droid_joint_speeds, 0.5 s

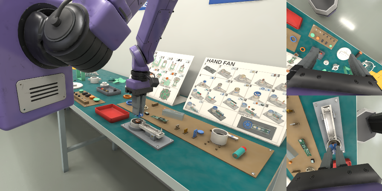R joints 151 27 13 132 112 42 150, 378 -228 76, 0 0 -100, -93 38 0, 15. L joints 151 40 39 89 -13 -109 63, 510 280 329, 0 0 -100, 0 100 0, 94. Torso joints 697. Base. Camera -196 -498 342, 87 38 -31, 42 -90 6

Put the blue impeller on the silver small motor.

[-0.12, -0.05, -0.01, -0.02, -0.05, -0.12, 0.11, 0.93, 0.00, 0.00, 0.00, 0.00, 0.00, 0.00, 0.00, 0.00, 0.000, 0.000, 0.000, 0.000]
